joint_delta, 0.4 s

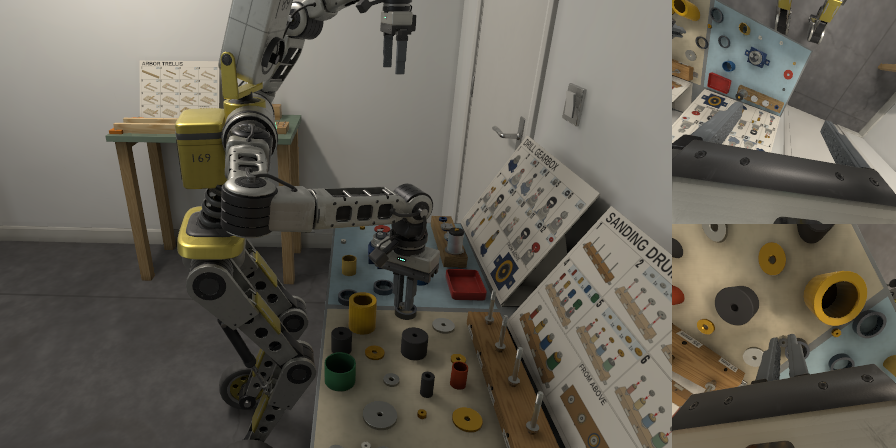R joints 82 93 -89 108 88 -83 -34, 335 -467 63, 0 0 -100, -75 66 0, 12. L joints 151 -17 -138 37 -9 110 -139, 401 -47 452, 0 0 -100, 0 100 0, 110. Torso joints 372. Base. Camera 83 -1243 613, 13 89 -43, 99 -15 0

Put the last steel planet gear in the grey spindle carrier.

R528462557567521416714488 B500500500
